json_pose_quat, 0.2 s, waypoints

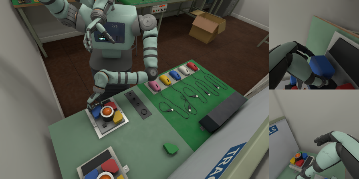R 380 2 460, 68 51 -53, 60 -80 0, 81, tips 13 -10 103, 18 89 104, 3 90 105. L 447 -68 67, 41 26 -87, -53 85 0, 39, tips 13 -4 105, 13 -72 106, 6 -38 53. Base. Camera 824 80 742, -62 11 -78, 5 99 9
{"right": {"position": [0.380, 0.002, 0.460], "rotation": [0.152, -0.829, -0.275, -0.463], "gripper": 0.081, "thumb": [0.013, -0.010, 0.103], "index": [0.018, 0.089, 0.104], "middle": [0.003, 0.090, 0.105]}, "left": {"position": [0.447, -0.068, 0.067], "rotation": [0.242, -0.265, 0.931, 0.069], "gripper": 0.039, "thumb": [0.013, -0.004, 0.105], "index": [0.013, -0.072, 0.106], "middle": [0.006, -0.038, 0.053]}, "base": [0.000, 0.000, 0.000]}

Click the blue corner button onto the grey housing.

{"right": {"rotation": [0.151, -0.829, -0.276, -0.462]}, "left": {"position": [0.446, -0.067, 0.067], "rotation": [0.246, -0.262, 0.931, 0.064], "gripper": 0.024, "thumb": [0.014, -0.026, 0.103], "index": [0.014, -0.051, 0.103]}}
